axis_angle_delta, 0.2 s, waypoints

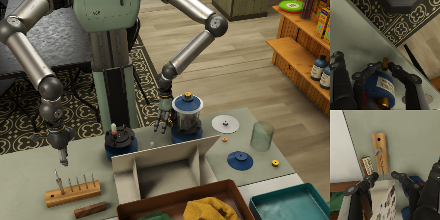R 644 -281 210, -1 -1 -100, -100 4 1, 29, tips 0 -24 145, 23 102 129, 0 22 147, -23 98 133. L 364 211 30, 18 6 -98, -64 77 -7, 10, tips 0 15 145, 23 -94 136, 0 -13 147, -23 -93 137. Base. Camera 1596 -135 1146, -75 20 -63, 27 96 -2

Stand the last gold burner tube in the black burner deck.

right position: 0.0 0.0 0.0; rotation: -0.02 -1.00 -0.05 0.1; gripper: 2.9; thumb: 0.0 -0.1 0.0; index: 0.0 0.0 0.0; middle: 0.0 0.1 0.0; ring: 0.0 0.4 -0.4
left position: 0.0 0.0 0.7; gripper: 0.0; thumb: 0.0 -0.6 -0.2; index: 0.0 0.5 0.2; middle: 0.0 0.9 -0.3; ring: 0.0 0.4 0.2
base: 0.0 0.0 0.0
